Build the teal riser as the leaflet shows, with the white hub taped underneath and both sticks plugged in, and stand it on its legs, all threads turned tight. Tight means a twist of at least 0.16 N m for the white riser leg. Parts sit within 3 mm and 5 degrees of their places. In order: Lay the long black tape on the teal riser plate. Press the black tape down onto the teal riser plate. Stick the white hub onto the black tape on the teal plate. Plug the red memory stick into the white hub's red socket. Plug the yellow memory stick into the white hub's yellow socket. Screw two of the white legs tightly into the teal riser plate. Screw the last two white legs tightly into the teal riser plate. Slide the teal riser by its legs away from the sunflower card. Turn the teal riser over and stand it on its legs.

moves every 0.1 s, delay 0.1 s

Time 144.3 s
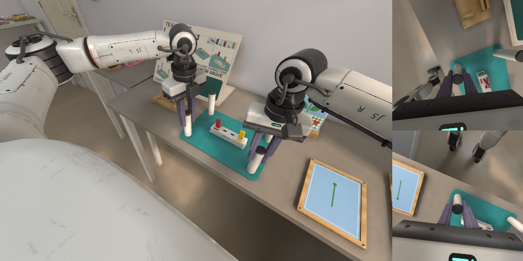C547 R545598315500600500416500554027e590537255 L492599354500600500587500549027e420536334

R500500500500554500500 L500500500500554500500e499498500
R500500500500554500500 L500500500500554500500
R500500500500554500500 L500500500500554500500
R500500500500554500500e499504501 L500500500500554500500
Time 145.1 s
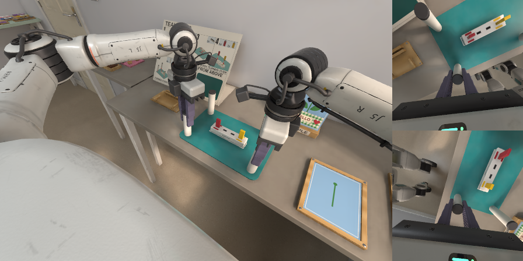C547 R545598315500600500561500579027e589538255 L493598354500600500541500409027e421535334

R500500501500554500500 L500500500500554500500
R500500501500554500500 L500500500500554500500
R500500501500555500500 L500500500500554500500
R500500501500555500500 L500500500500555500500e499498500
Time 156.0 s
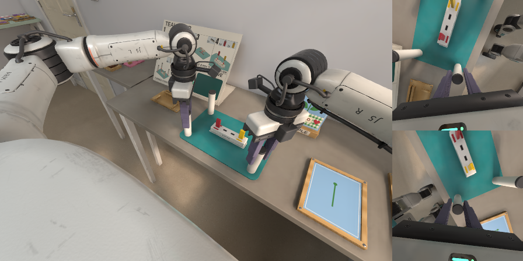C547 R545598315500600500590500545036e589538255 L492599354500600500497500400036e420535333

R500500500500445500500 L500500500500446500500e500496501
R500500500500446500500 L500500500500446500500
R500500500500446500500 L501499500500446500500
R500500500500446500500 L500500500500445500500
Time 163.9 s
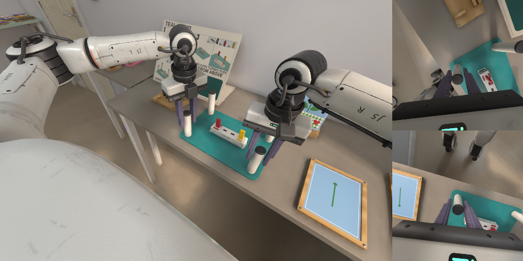C547 R545599315500600500407500538036e590536255 L493599354500600500578500563036e420536334

R500500500500447500500 L500500500500447500500
R501500500500451500500 L500500500500450500500
R500500500500470500500 L500500500500469500500
R500500500500490500500
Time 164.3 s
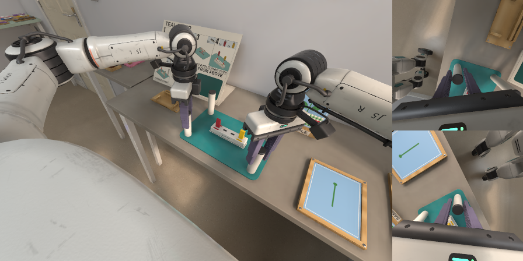C547 R545598315500600500407500463036e590535255 L493599354500600500512500599036e420536333

R500500500500498500500
R500500500500500500488 L500500500500500500488
hold
hold
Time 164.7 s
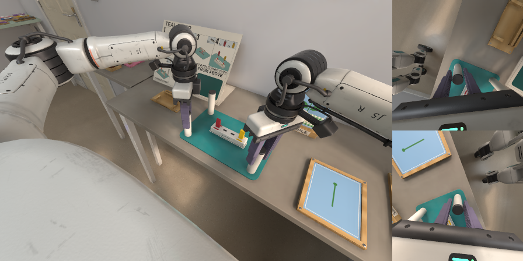C547 R545598315500600500408500461036e590535255 L493599354500600500511500599036e420536333

hold
R500500500500500500495
L500500500500500500495
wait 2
R500500500500521500500 L500500500500522500500
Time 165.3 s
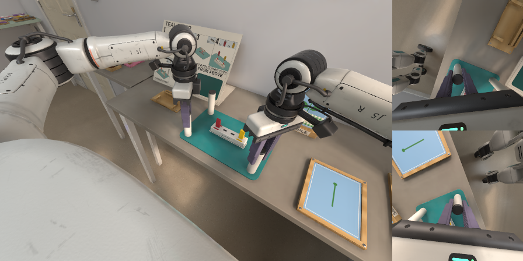C547 R545598315500600500408500461027e590535255 L492599354500600500511500599027e420536333

R500500500500543500500 L500500500500543500500e501496501
R500500500500550500500 L500500500500549500500
R500500500500550500500e499504501 L500500500500550500500
R500500500500550500500 L500500500500550500500
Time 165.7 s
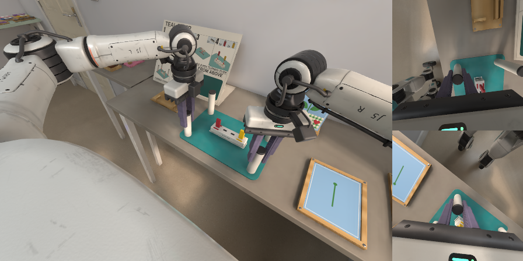C547 R545598315500600500405500531027e590536255 L493598354500600500573500569027e420535334

R500500500500550500500 L500500500500550500500
R500500500500551500500 L500500500501550500500e500497500
R500500500500551500500 L500500500501550500500
R500500500500550500500e499505500 L500500500500550500500
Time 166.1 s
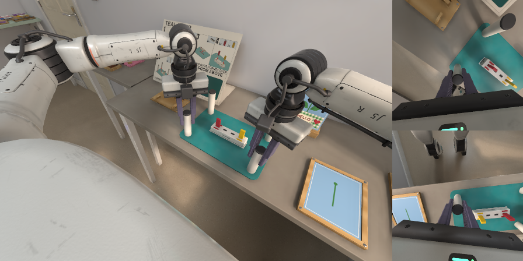C547 R545599315500600500453500589027e590536255 L493599354500600500600500499027e420535333

R500500500500550500500 L500500500500550500500
R500500500500550500500 L500500500501550500500
R500500500500551500500 L500500500501550500500
R500500500500551500500 L500500500500551500500
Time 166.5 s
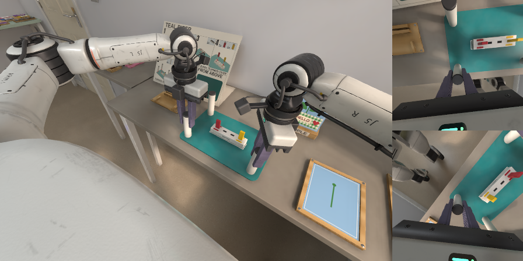C547 R545600315500600500519500598027e589539255 L493600354500600500578500437027e420536334

R500500500500550500500 L500500500500551500500
R500500500500550500500 L499500500500550500500
R500500500500550500500 L499500500500550500500
R500500500500550500500 L499500500500550500500
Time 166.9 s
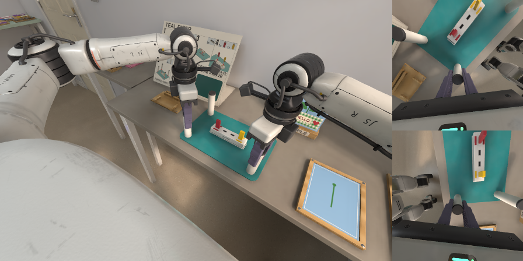C547 R545600315500600500587500549027e589540255 L492600354500600500502500400027e420536334

R500500500500551500500 L500500500500550500500
R500500500500551500500 L500500500500550500500
R500500500500550500500 L500500500500550500500e498498500
R500500500500550500500 L500500500500550500500
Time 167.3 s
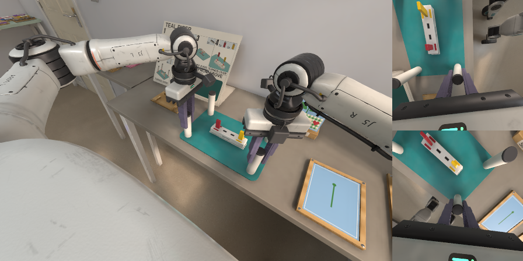C547 R545599315500600500597500474027e589541255 L493600354500600500432500427027e421536334

R500500500500550500500 L500500500500550500500
R500500500500550500500 L500501500500550500500
R500500500500551500500 L500501500500550500500
R500500500500551500500 L500501500500550500500e499498500
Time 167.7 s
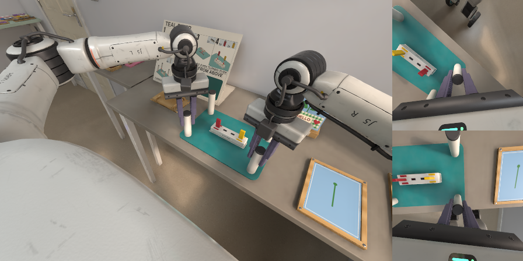C547 R545599315500600500551500414027e589542255 L493599354500600500400500494027e420536334

R500500500500547500500 L500501500500547500500
R500500500500530500500 L500500500500530500500
L500500500500511500500
R500500500500503500500
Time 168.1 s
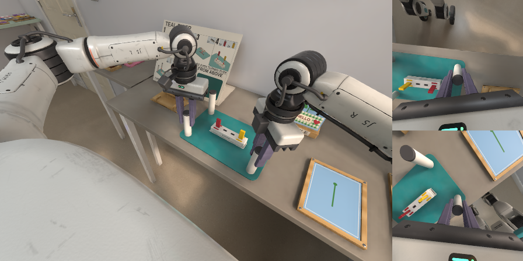C547 R545599315500600500510500400028e589543255 L492599354500600500407500537027e420535333

hold
hold
L500500500500513500500
L500500500500523500500
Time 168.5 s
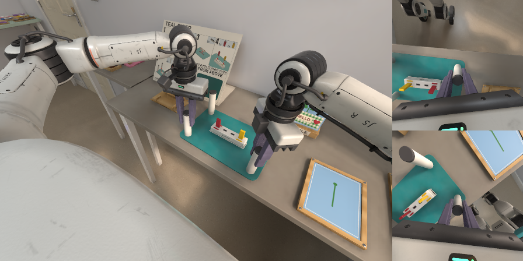C547 R545599315500600500509500400027e589543255 L492599354500600500410500544028e420535333

L500500500500517500500
hold
hold
L501500500500512500500
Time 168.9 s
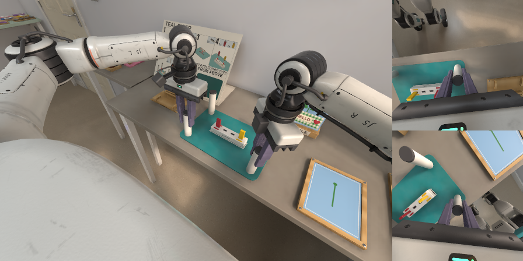C547 R545599315500600500509500400027e589543255 L492599354500600500418500557027e420535333

L501500500500522500500
L501500500500516500500
L501500500500507500500
hold
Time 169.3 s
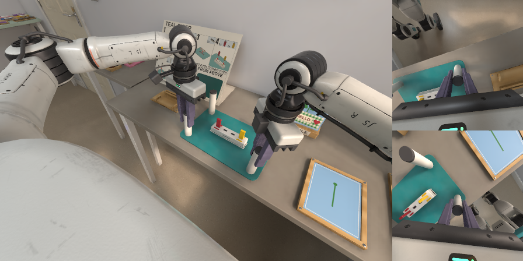C547 R545599315500600500508500400027e589543255 L492599354500600500431500572027e420535333

hold
L501500499500512500500
L501500499500522500500
L501500500500517500500
